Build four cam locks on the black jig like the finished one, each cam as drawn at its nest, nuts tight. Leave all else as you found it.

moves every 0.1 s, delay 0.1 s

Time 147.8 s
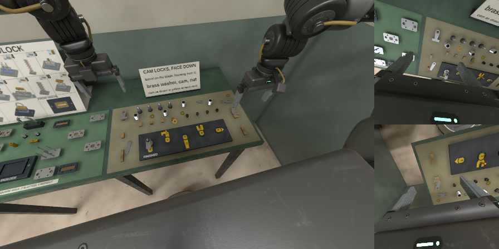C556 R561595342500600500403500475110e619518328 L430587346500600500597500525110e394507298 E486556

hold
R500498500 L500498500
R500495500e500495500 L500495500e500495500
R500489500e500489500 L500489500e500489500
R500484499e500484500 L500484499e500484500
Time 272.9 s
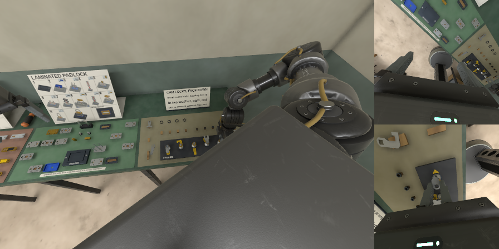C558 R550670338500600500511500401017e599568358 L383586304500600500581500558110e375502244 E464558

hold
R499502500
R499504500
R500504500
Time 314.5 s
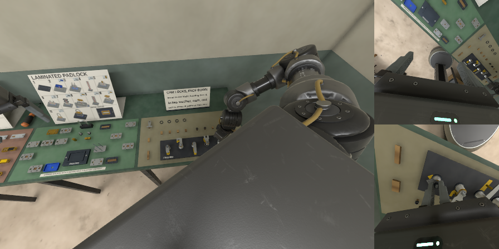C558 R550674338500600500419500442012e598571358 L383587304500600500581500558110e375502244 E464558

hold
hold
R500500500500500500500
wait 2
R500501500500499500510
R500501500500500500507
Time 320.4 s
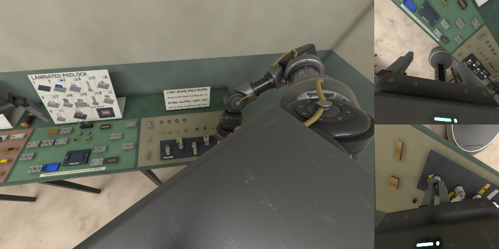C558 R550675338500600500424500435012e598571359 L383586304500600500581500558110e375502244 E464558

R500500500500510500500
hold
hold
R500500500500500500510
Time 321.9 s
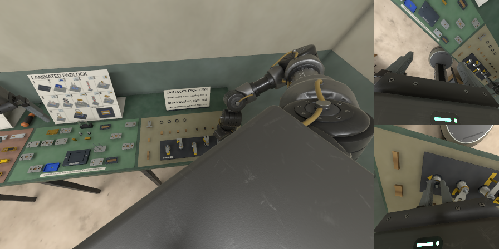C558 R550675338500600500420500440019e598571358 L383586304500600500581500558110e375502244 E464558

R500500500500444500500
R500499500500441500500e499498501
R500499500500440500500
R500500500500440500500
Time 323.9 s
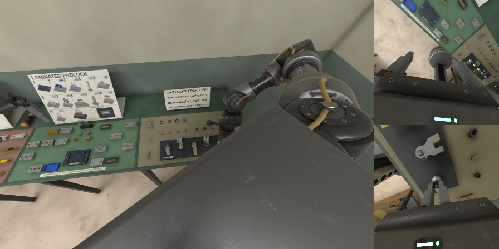C558 R550675338500600500505500600013e595568360 L383587304500600500581500558110e375502244 E464558

R500500500500502500500
R500500500500512500500
R500500500500525500500
R500500500500541500500e501500500
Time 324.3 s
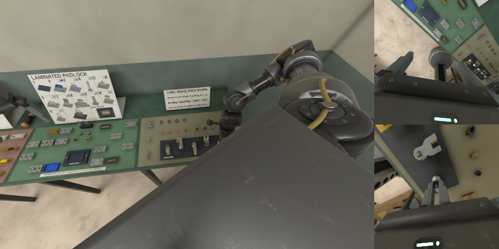C558 R550675338500600500518500598012e595568360 L383587304500600500581500558110e375502244 E464558

R500500500501553500500
R500500500501558500500
R500500500500560500500e502500499
R500500500500560500500
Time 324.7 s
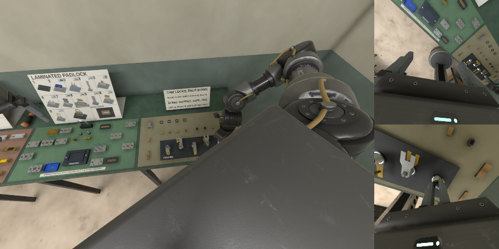C558 R550674338500600500581500559012e596569360 L383586304500600500581500558110e375502244 E464558

R500500500500560500500
R500500500500560500500e501500500
R500500500500560500500
R500500500500560500500
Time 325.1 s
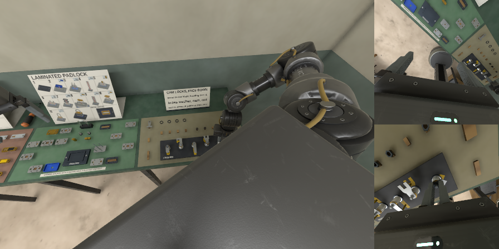C558 R550675338500600500597500475012e597569359 L383587304500600500581500558110e375502244 E464558

R500500500501560500500
R500500500501560500500e500501500
R500501500500558500500
R500500500500548500500
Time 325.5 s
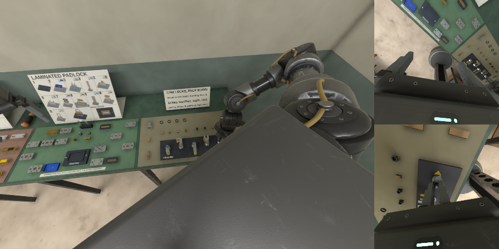C558 R550674338500600500542500409012e597570359 L383586304500600500581500558110e375502244 E464558

R500500500500536500500
R500500500500533500500
R500500500500534500500e499500500
R500501501500535500500
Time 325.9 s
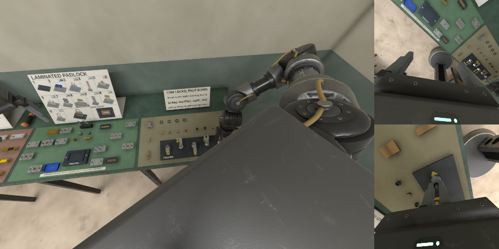C558 R550674337500600500487500401012e598570359 L383586304500600500581500558110e375502244 E464558

R500501501500536500500
R500501500500536500500
R500501500500533500500
R500501500500521500500
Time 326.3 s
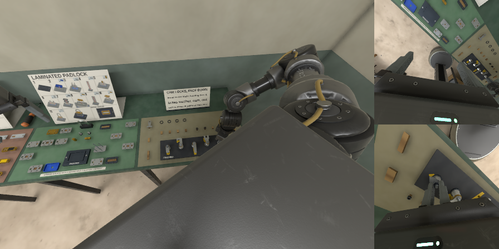C558 R550675338500600500440500420013e598571359 L383587304500600500581500558110e375502245 E464558

hold
hold
hold
R500500500500490500500e498497502
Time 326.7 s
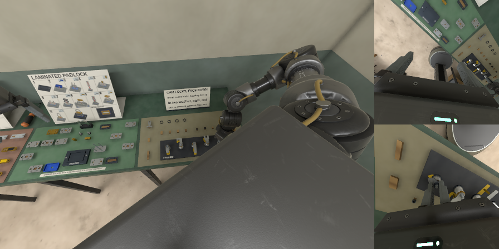C558 R550675338500600500431500428014e598571358 L383587304500600500581500558110e375502244 E464558

R500500500500479500500
R500500500500475500500
R500500500500476500510
R500500500500485500507
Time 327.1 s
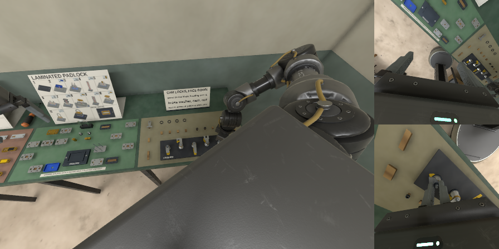C558 R550675338500600500458500409013e597571359 L383587304500600500581500558110e375502244 E464558

hold
R500500500500499500500
hold
R500500500
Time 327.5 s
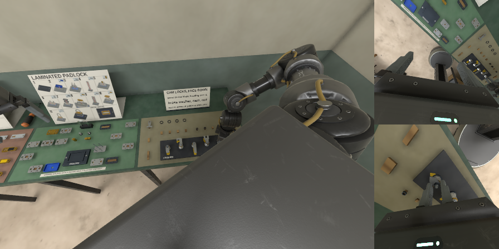C558 R550675338500600500462500407020e597571359 L383587304500600500581500558110e375502244 E464558

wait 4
R500494501500495500504
R501488503500487500500
R502486512500473500500
R504488521500460500500
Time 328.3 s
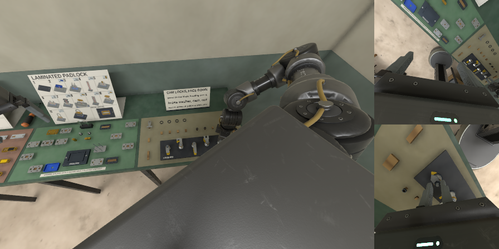C558 R550672339500600500475500403024e599568358 L383587304500600500581500558110e375502244 E464558

R506492528500449500500e508485499
R506497529500444500500
R506500530500443500500
R506500529500442500500
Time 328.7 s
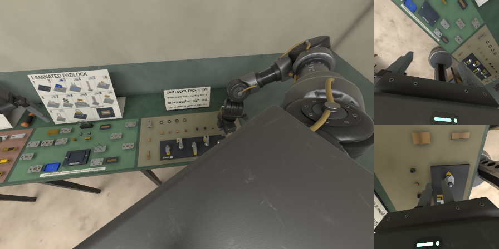C558 R552669349500600500539500408024e601563358 L383587304500600500581500558110e375502244 E464558

R506500529501442500500
R506503529501444500500e498495502
R505510524500450500500
R502515517500459500500
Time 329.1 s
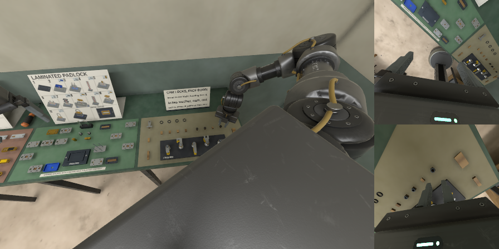C558 R554670361500600500594500467024e602561358 L383586304500600500581500558110e375502244 E464558

R501515508500473500500
R500512502501485500500
R501506499501493500500
hold
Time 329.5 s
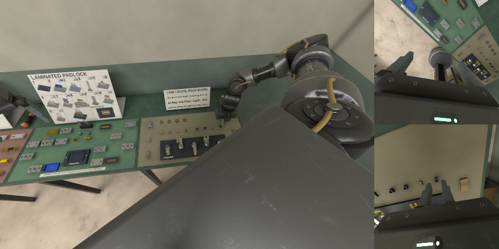C558 R555675366500600500600500510024e600563359 L383586304500600500581500558110e375502244 E464558

hold
hold
R499506500500499500500
R500512500500498500500
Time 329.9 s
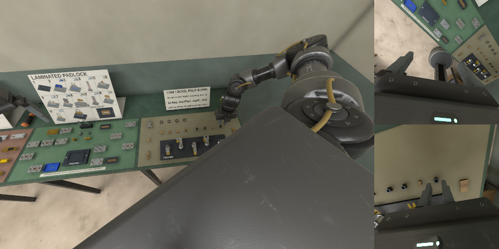C558 R555676366500600500599500512024e599564359 L383586304500600500581500558110e375502244 E464558

R500514500500498500500
R500513500
R500510499
R500506500
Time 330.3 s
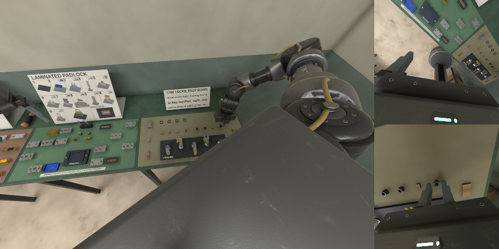C558 R555681366500600500599500514024e597567360 L383586304500600500581500558110e375502244 E464558

R500502500
hold
R500500499500500500476
hold
R500500500
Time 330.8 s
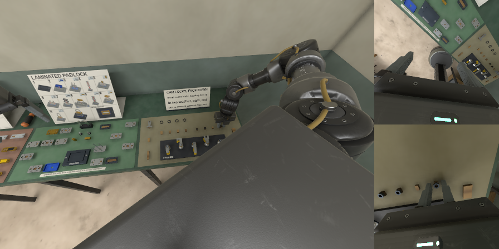C558 R555683366500600500599500514024e597568360 L383586304500600500581500558110e375502244 E464558

hold
hold
hold
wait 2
R500493500
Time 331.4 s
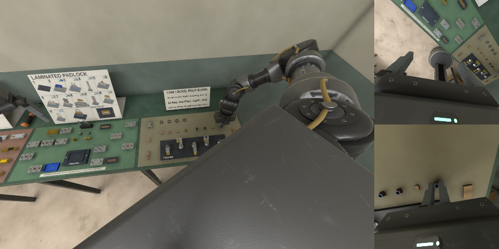C558 R555683366500600500599500514012e597568360 L383586304500600500581500558110e375502244 E464558

R500484500500499500500
R499475499500496500500
R498471497500490500500
R493474491500475500500e503485501
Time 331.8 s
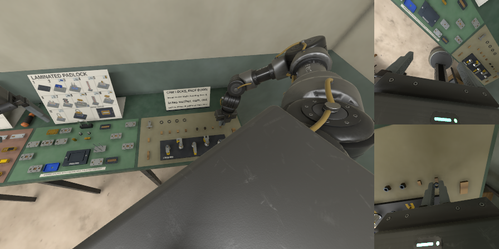C558 R555675366500600501598500518012e599564359 L383586304500600500581500558110e375502244 E464558

R488482485499459500500
R484491480499450500500
R483497479500447500500
R483500479500445500500
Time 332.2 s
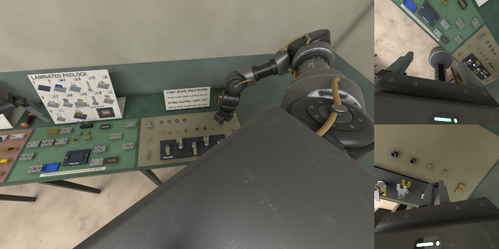C558 R550669359500600500570500571012e599560360 L383586304500600500581500558110e375502244 E464558

R484501479500445500500e482502509
R484500479500445500500e479500510
R484499480500445500500
R483500480500445500500
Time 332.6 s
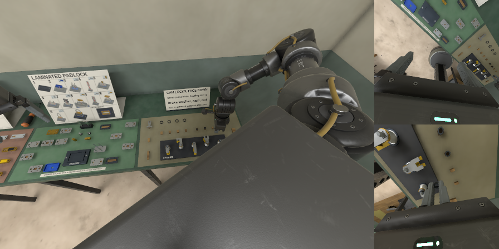C558 R543669350500600500496500600012e591562364 L383587304500600500581500558110e375502244 E464558

R483500479500446500500
R483500479499448500500
R484500480500451500500e472505508
R486500481500460500500
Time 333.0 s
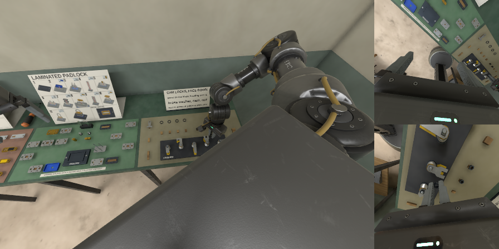C558 R536669341500600500426500568012e582565367 L383587304500600500581500558110e375502244 E464558

R488500485500471500500
R492502490500482500500
R495504494500489500500
R499504498500494500500
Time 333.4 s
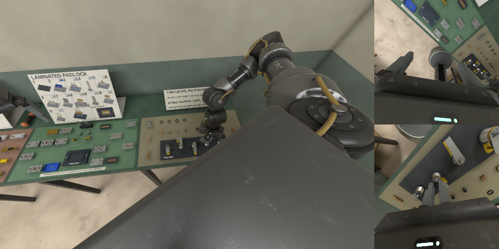C558 R531669336500600500406500535012e573566369 L383586304500600500581500558110e375502244 E464558

hold
R500500500
hold
hold
R500502500
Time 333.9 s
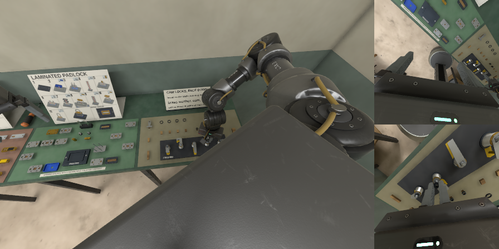C558 R531670336500600500405500531012e572567369 L383586304500600500581500558110e375502244 E464558

R500504500
R500504500
R500503500
R500503500
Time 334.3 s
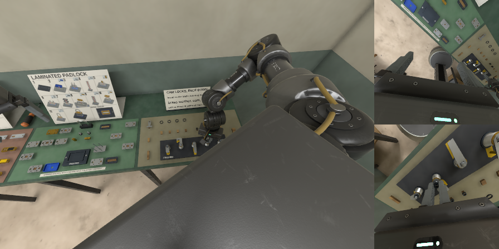C558 R531671336500600500405500531012e571568369 L383586304500600500581500558110e375502244 E464558

R500503500
hold
hold
hold
R501501500
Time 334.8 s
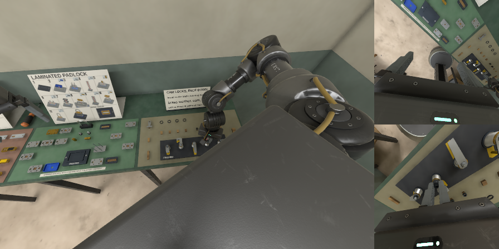C558 R531672336500600500405500531012e572569369 L383586304500600500581500558110e375502244 E464558

R500503500
R500503500
R500503500500502500500
R500502500500511500500
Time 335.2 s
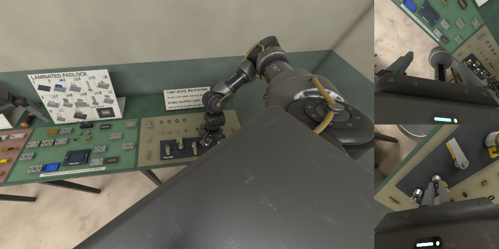C558 R531673336500600500405500531012e572570369 L383586304500600500581500558110e375502244 E464558

R500501500500522500500
R500501500500538500500e501502499
R501501500500553500500
R501501500500559500500e502502499
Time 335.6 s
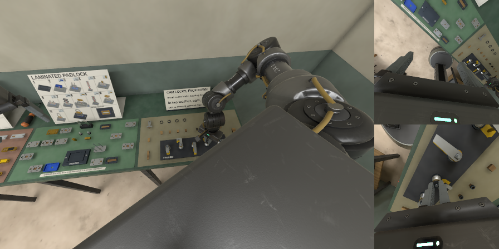C558 R531674336500600500426500568012e572570369 L383586304500600500581500558110e375502244 E464558

R500501500500560500500
R500501500500561500500
R500501500500560500500e502502499
R500501500500561500500
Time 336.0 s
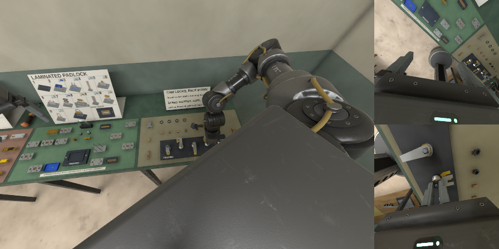C558 R531673336500600500505500600012e573571368 L383586304500600500581500558110e375502244 E464558

R500501500500561500500
R500501500500560500500
R500501500500560500500e501502499
R500501500500560500500
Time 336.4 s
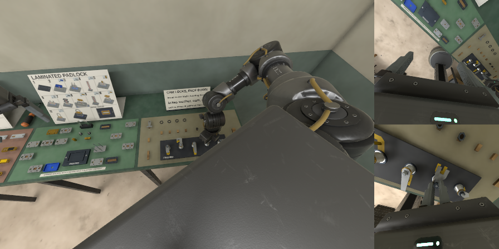C558 R531674335500600500580500559012e575573367 L383586304500600500581500558110e375502244 E464558

R500501500500560500500
R500501500500560500500
R500501500500560500500e500502499
R500501500500561500500
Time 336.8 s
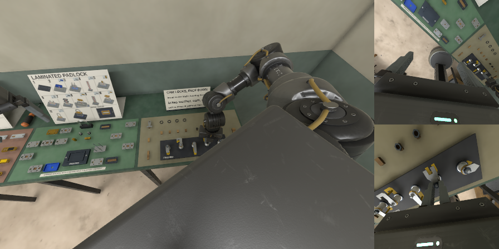C558 R531674335500600500597500475012e575574367 L383586304500600500581500558110e375502244 E464558

R500501501500560500500
R500501501500560500500
R500501500500560500500e499501500
R500501500500560500500
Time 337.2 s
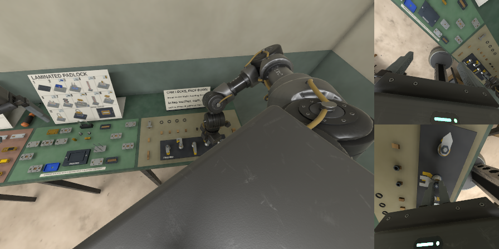C558 R531674336500600500542500409012e576575366 L383586304500600500581500558110e375502244 E464558

R500501501500560500500
R500501501500560500500
R500501501500557500500e501502499
R500501500500546500500
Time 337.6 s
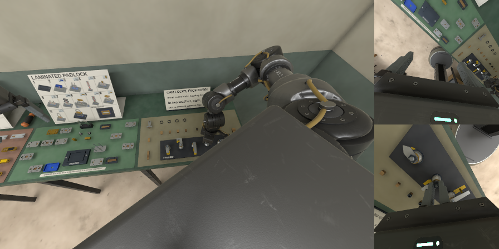C558 R531674336500600500457500410012e576576366 L383587304500600500581500558110e375502244 E464558

R500501500500532500500
R500501500500516500500
R500501500500505500500
hold
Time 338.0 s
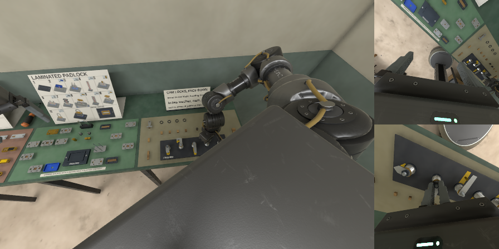C558 R531674336500600500425500433012e576576366 L383587304500600500581500558110e375502244 E464558

hold
R500501500500500500510
R500501500500500500507
hold
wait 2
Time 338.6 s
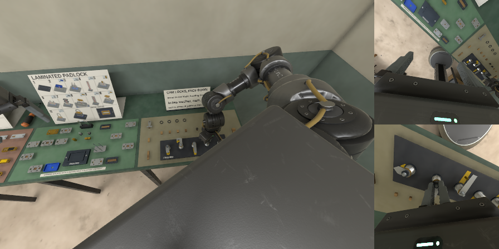C558 R531674336500600500425500434012e576576366 L383587304500600500581500558110e375502244 E464558

hold
hold
hold
R500499500500494500500
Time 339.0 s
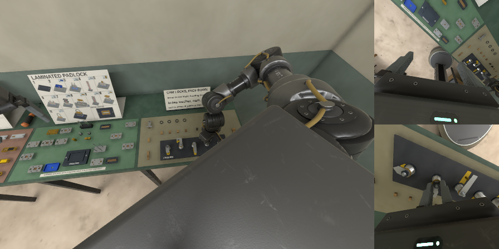C558 R531674335500600500425500434019e576576366 L383587304500600500581500558110e375502244 E464558

R500500500500484500500
R500500500500469500500
R500500500500454500500e499497502
R500499500500444500500
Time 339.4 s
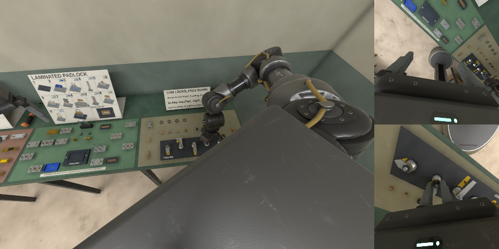C558 R531674336500600500451500413019e576576366 L383587304500600500581500558110e375502244 E464558

R500500500500440500500
R500500499500440500500e498496502
R500500500500440500500
R500499500500440500500
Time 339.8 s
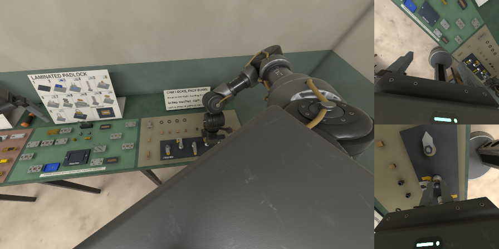C558 R531674336500600500535500406019e575574366 L383587304500600500581500558110e375502244 E464558

R500500499500440500500
R500500500500441500500e497496502
R500500500500440500500
R500499500500440500500
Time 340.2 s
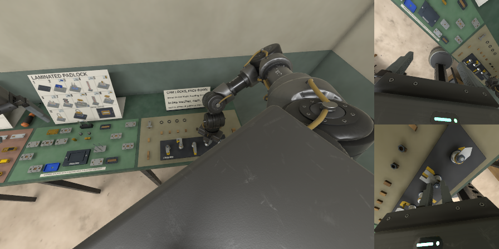C558 R531674335500600500590500457019e575574367 L383587304500600500581500558110e375502244 E464558

R500500500500439500500
R500500500500440500500e497497502
R501500500500440500500
R500499500500441500500
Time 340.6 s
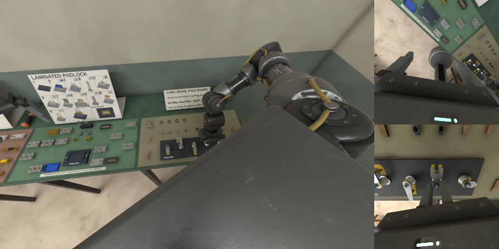C558 R531674336500600500590500543019e574573367 L383586304500600500581500558110e375502244 E464558

R500500500500440500500e499498501
R500500500500440500500
R500500500500440500500e497496502
R500500500500441500500
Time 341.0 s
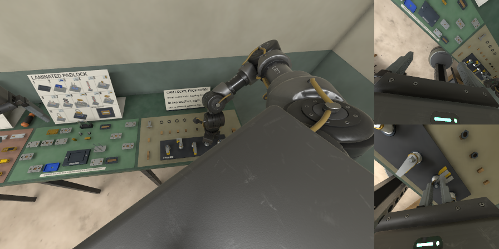C558 R531674336500600500524500597019e573572368 L383586304500600500581500558110e375502244 E464558

R500500500500440500500
R500500499500440500500e497497502
R500499499500439500500
R500499500500447500500
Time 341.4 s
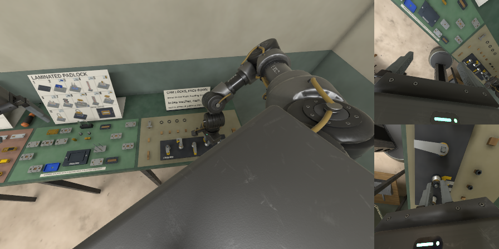C558 R531674335500600500441500581019e572571368 L383587304500600500581500558110e375502244 E464558

R501500500500461500500
R501500500500477500481
R500500500500490500500
hold
